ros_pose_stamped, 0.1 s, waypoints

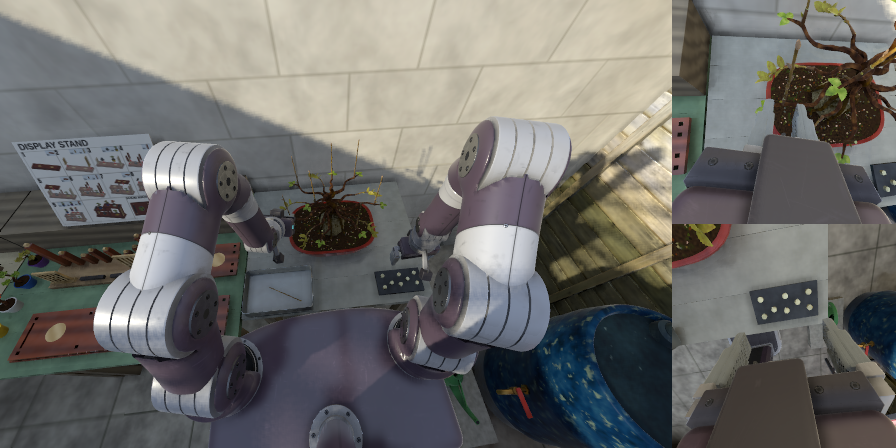R 302 -283 209, 13 -5 -99, -1 -100 5, 94. L 484 81 240, 72 -18 -67, -25 -97 0, 26. Base. Camera 10 -11 889, 55 -8 -83, -15 -99 0
right_pose: {position: {x: 0.3022, y: -0.2826, z: 0.2092}, orientation: {x: 0.998, y: -0.005, z: 0.063, w: 0.026}}
right_gripper: {position: 0.0940}
left_pose: {position: {x: 0.4839, y: 0.0809, z: 0.2398}, orientation: {x: 0.908, y: -0.113, z: 0.401, w: 0.050}}
left_gripper: {position: 0.0263}
base: {forward: 0.0000, left: 0.0000, turn_left: 0.000}

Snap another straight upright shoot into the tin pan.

right_pose: {position: {x: 0.3029, y: -0.2830, z: 0.2088}, orientation: {x: 0.998, y: -0.005, z: 0.057, w: 0.025}}
left_pose: {position: {x: 0.5112, y: 0.0735, z: 0.2379}, orientation: {x: 0.908, y: -0.113, z: 0.401, w: 0.050}}
left_gripper: {position: 0.0220}
base: {forward: -0.0001, left: 0.0000, turn_left: 0.000}
